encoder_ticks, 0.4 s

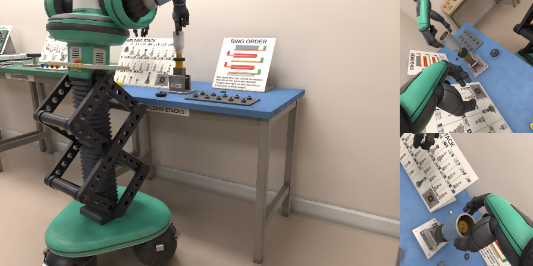R joints 133 44 -114 117 91 -51 39, 471 -43 1047, 0 -1 -100, 80 60 -1, 62, tips 15 8 124, 23 85 126, 6 85 125, -10 40 66, -21 39 60. L joints 75 61 -49 101 113 -90 -50, 455 216 1041, 0 0 -100, 0 100 0, 36, tips 15 -21 124, 24 -73 126, 6 -72 125, -10 -40 66, -21 -39 60. Torso joints 240. Base. Camera -790 -1147 1049, 76 58 -30, 61 -79 -1
3560,2545,755,3382,3079,1473,2494,62,15,8,124,23,85,126,6,85,125,-10,40,66,-21,39,60,2896,2746,1495,3193,3331,1026,1478,36,15,-21,124,24,-73,126,6,-72,125,-10,-40,66,-21,-39,60,240,0,0,2048

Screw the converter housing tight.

3335,2557,961,3205,3407,1362,1710,62,15,8,124,23,85,126,6,85,126,-10,40,66,-21,40,59,2896,2746,1494,3194,3331,1026,1478,36,15,-21,124,24,-73,126,6,-72,125,-10,-40,66,-21,-39,60,240,0,0,2048
